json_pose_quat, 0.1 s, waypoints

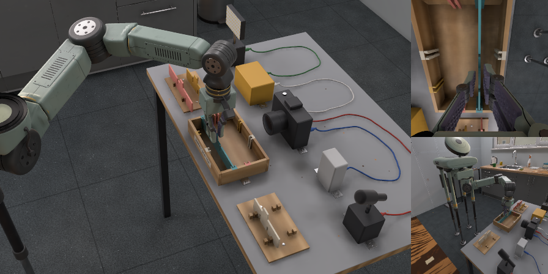R 740 68 69, 0 0 -100, -99 -14 0, 14. Camera 453 -882 1029, 19 69 -70, 97 -25 2
{"arm": {"position": [0.740, 0.068, 0.069], "rotation": [0.001, 0.755, -0.656, 0.000], "gripper": 0.014}}

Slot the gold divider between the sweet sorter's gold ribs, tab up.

{"arm": {"position": [0.740, 0.068, 0.082], "rotation": [0.003, 0.755, -0.656, 0.002]}}
